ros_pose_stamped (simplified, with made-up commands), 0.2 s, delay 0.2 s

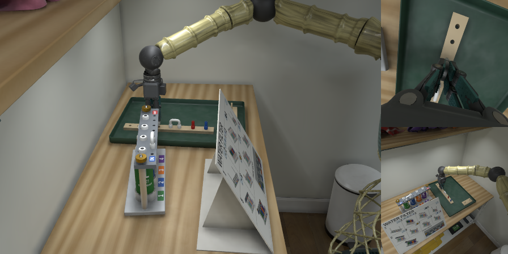R 924 -319 864, 1 0 -100, -12 -99 0, 9. Base. Camera 815 1047 1557, -2 -88 -48, -100 2 0
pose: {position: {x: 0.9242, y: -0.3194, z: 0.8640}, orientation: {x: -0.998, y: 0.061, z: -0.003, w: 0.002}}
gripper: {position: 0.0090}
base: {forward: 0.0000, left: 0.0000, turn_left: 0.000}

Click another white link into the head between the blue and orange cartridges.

pose: {position: {x: 0.9231, y: -0.3064, z: 0.9392}, orientation: {x: -0.993, y: 0.115, z: -0.002, w: -0.002}}
gripper: {position: 0.0002}
base: {forward: -0.0002, left: 0.0001, turn_left: 0.000}
